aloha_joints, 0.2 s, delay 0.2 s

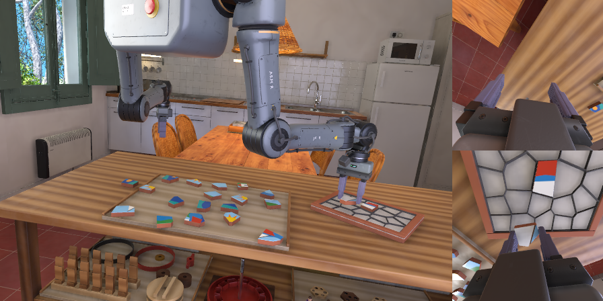R joints 5 2 17 89 10 -95 -33, 439 -386 72, 0 0 -100, 10 -99 0, 46. L joints 5 4 35 97 3 -104 -72, 389 495 133, 0 0 -100, -57 -82 0, 94. Torso joints 595. Base. Camera -558 -682 423, 75 62 -23, 65 -76 7
[0.093, 0.074, 0.603, 1.695, 0.044, -1.816, -1.251, 1.00, 0.083, 0.040, 0.291, 1.559, 0.182, -1.656, -0.578, 0.49, 0.595, 0.000, 0.000, 0.000]

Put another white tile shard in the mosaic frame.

[0.092, 0.074, 0.603, 1.695, 0.044, -1.816, -1.251, 1.00, 0.212, 0.078, 0.295, 1.376, 0.294, -1.605, -0.408, 0.45, 0.595, 0.000, 0.000, 0.000]
